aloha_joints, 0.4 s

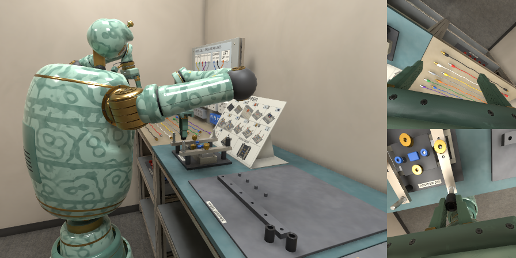R joints 117 40 -91 132 -110 108 77, 361 -131 143, 0 0 -100, -35 -94 0, 19. L joints 155 70 -107 128 157 -123 101, 378 299 273, 21 0 -98, 0 100 0, 110. Torso joints 254. Base. Camera -214 -864 388, 63 74 -24, 76 -65 0
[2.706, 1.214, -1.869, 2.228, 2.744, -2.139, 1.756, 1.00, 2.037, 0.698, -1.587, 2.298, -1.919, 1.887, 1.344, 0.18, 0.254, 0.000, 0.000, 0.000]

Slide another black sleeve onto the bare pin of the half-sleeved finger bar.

[2.706, 1.214, -1.869, 2.228, 2.744, -2.139, 1.756, 1.00, 2.026, 0.699, -1.594, 2.305, -1.931, 1.877, 1.353, 0.00, 0.254, 0.000, 0.000, 0.000]
